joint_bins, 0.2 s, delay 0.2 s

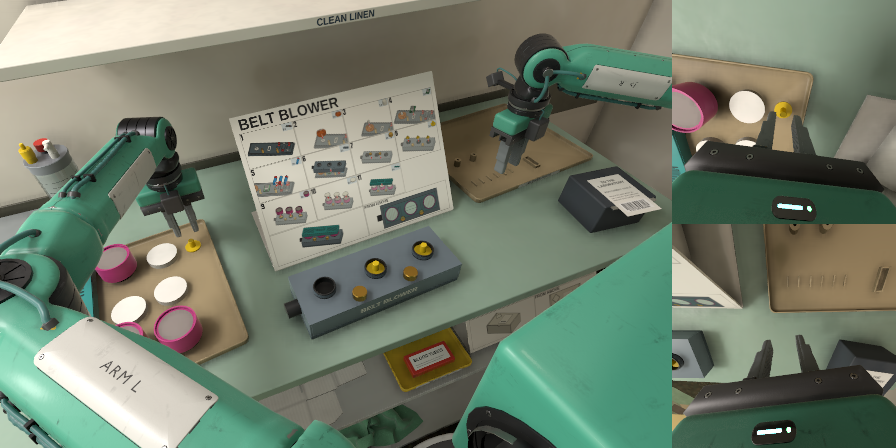R joints 81 67 -73 119 -89 99 49, 487 -337 121, -1 0 -100, 5 -100 0, 34. L joints 93 33 -100 65 95 -84 23, 745 282 59, 0 0 -100, -13 -99 0, 24. Torso joints 554. Base. Camera 96 294 610, 62 -35 -70, -52 -85 -4

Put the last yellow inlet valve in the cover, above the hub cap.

128 128 128 128 128 128 128 79 124 127 128 127 126 131 128 55 128 128 128 128
